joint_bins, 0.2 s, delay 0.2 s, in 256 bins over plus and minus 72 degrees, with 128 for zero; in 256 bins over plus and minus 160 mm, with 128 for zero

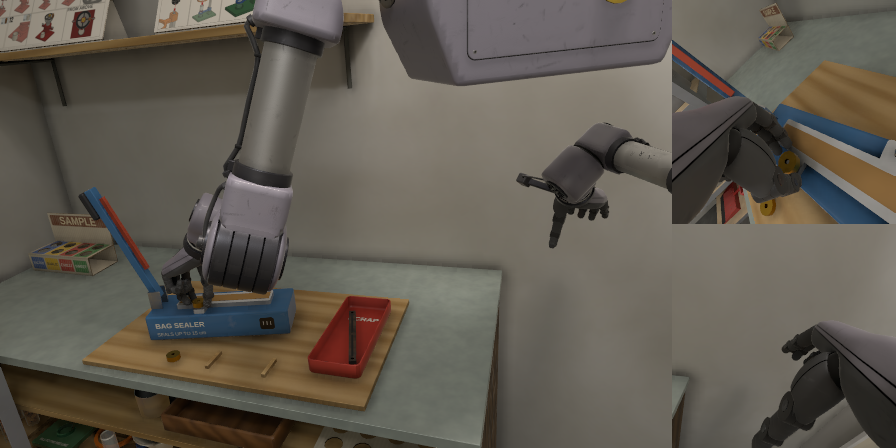R joints -36 7 131 143 60 -107, 304 -285 172, 33 -8 -94, 55 -79 26, 96, tips 15 -12 123, 26 105 124, 5 106 125, -16 106 122, -40 102 103. L joints -10 21 91 -11 -58 60, 398 475 99, 0 -1 -100, -67 -74 0, 32, tips 15 -23 124, 23 -71 125, 5 -70 125, -11 -40 66, -27 -38 59. Torso joints 722. Base. Camera -562 318 570, 93 -14 -34, -18 -98 -9

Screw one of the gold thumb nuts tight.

128 128 128 128 128 128 255 128 128 128 128 128 128 128 128 128 128 128 128 128 128 128 140 124 116 124 107 157 87 128 128 128 128 128 128 128 128 128 128 128 128 128 128 128 128 128 128 128
